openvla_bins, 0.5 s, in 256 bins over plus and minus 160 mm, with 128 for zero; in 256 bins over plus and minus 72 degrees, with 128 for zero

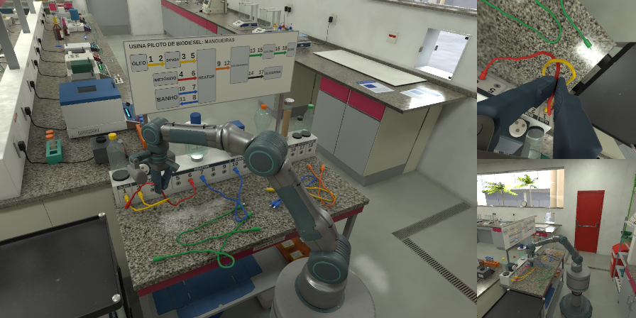R -295 112 1133, -11 82 56, -67 35 -65, 4. Base. Camera 962, 4 -83 -55

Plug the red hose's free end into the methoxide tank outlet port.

150 86 125 131 135 133 1 128 128 128
